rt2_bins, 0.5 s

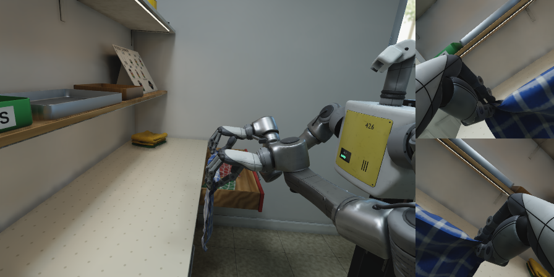R 611 -144 1023, 56 -4 -83, 83 -5 56, 0, tips 16 36 134, 25 51 135, 7 53 136, -12 52 131. L 631 143 1023, 55 -4 -83, -83 5 -56, 0, tips 16 -38 134, 25 -54 136, 6 -54 136, -12 -52 132. Base. Camera 681 741 1313, -5 -96 -26, -100 3 7

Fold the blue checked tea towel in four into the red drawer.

0 128 128 128 128 128 128 255 128 128 128 128 128 128 128 128 128 128 128 128 128 128 128 128 128 128 255 128 128 128 128 128 128 128 128 128 128 128 128 128 128 128
